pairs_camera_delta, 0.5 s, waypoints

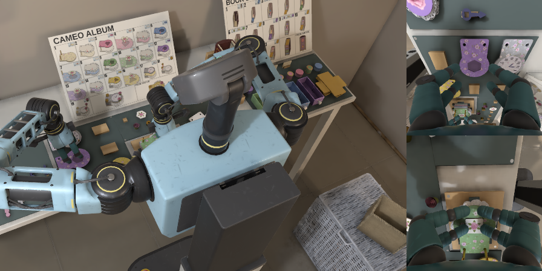R -127 16 1434, 0 54 84, 45 75 -48, 9, tips 19 -13 107, 19 12 107, -19 17 110, -19 -17 110. L -418 45 1320, 7 51 86, -46 -75 48, 48, tips 19 32 131, 19 -32 131, -19 -32 131, -19 32 131. Base. Camera 1204, 12 -59 -80

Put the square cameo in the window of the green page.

R: position x=+0 y=+1 z=+1 grip=+22 thumb thumb_x=+0 thumb_y=-11 thumb_z=+2 index index_x=+0 index_y=+12 index_z=+3 middle middle_x=+0 middle_y=+7 middle_z=+0 ring ring_x=+0 ring_y=-7 ring_z=-1 | L: position x=+0 y=+0 z=+0 grip=+1 thumb thumb_x=+0 thumb_y=+0 thumb_z=+0 index index_x=+0 index_y=+0 index_z=+0 middle middle_x=+0 middle_y=+0 middle_z=-1 ring ring_x=+0 ring_y=+0 ring_z=+0 | base forward=+0 left=+0 turn_left=+0.0
